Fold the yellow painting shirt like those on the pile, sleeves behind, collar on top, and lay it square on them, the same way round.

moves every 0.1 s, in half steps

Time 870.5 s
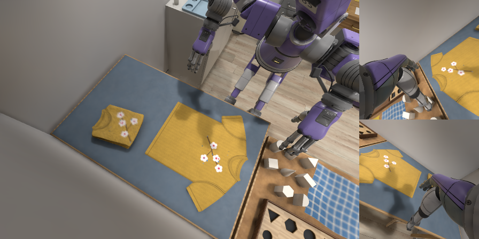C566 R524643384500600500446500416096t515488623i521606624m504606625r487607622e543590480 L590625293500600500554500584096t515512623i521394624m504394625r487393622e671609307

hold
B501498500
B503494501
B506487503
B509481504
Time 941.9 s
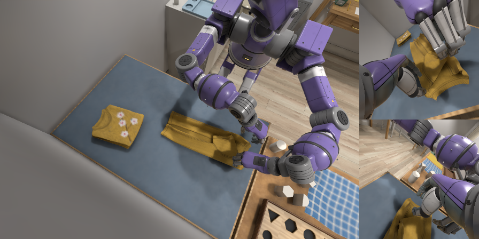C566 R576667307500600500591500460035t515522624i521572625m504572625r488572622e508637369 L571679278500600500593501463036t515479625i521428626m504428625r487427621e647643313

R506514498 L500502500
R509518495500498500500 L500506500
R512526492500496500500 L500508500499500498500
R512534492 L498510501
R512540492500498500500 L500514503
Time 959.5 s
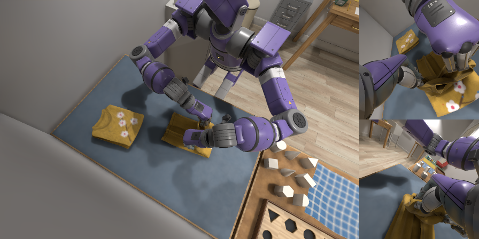C566 R528671325517598493590482459000t514536623i522548625m504546625r488547622e455649392 L516671297514599496594485470000t515458625i522447626m502452624r487453622e600638306

R510500499 L510500499
L507500499500498500500 B501498499
R504500499500498500500 L506500498
hold
L501500502
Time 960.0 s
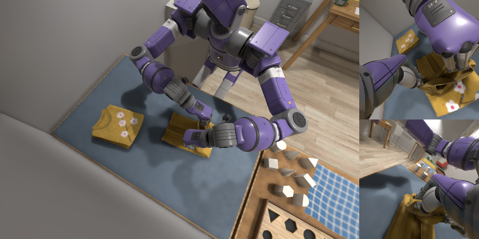C566 R528671325517598493590482460000t514536623i522548625m504546625r488547622e455649392 L516671297514599496594485470000t515458625i522447626m502452624r487453622e600638307

R503500500 L503500500 B501499499
R504500499 L504500499
R504500499 L504500499
R504500499 L506500500 B501499499
R508498501 L507500499 B501498498
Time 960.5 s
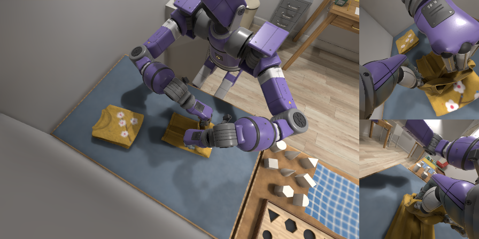C566 R528671325517598493590482460000t514536623i522548625m504546625r488547622e455649392 L517671297514599496594485470000t515458625i522447626m502452624r487453622e600638307

R507500499 L506500498 B502497498
R507500499 L509500498 B502497498
R509500498 L511500498500498500500 B502498498
R511500498500498500500 L511500498 B502498498
R511500498 L511500498 B502497498
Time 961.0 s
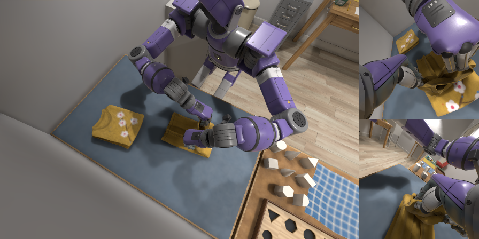C566 R528671325517598493590482460000t514536623i522548625m504546625r488547622e454649391 L516671297514599496594485470000t515458625i522447626m502452624r487453622e600638307

R510500499 L511500498 B502496498
R511500498 L513500499 B502496497
R514500498500498500500 L516500497500498500500 B503496497
R514500498 L514500495 B503497497
R513500497 L514500495 B503497497
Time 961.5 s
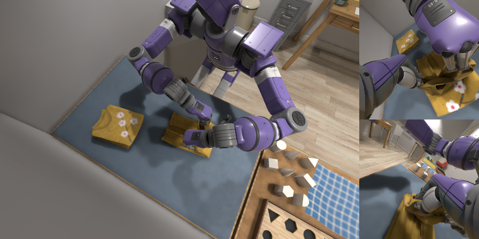C566 R528671325517598493590482460000t514536623i522548625m504546625r488547622e453649391 L516671297514599495594485470000t515458625i522447626m502452624r487453622e600638308

R514500498 L517500498502498499500 B503496497
R514500498500498500500 L517500498 B503495497
R514500498 L516500497 B503495497
R498500501500500500500 L498500501 B500500500
hold
